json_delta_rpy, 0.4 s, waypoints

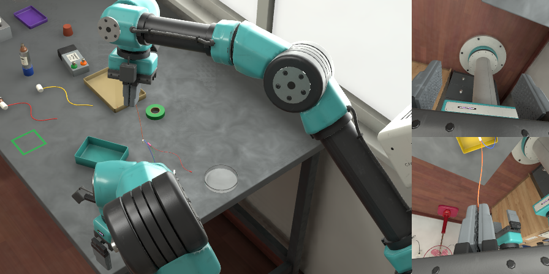R 711 -82 330, -14 27 -95, -84 -54 -2, 2. L 515 126 185, 0 0 -100, 0 -100 0, 94. Camera -176 612 1326, 49 -51 -71, -72 -70 1

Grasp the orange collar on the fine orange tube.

{"right": {"position": {"x": -15.2, "y": 2.3, "z": 0.6}, "rotation": {"roll": 1.2, "pitch": 2.3, "yaw": -5.5}, "grip": 0.05}}
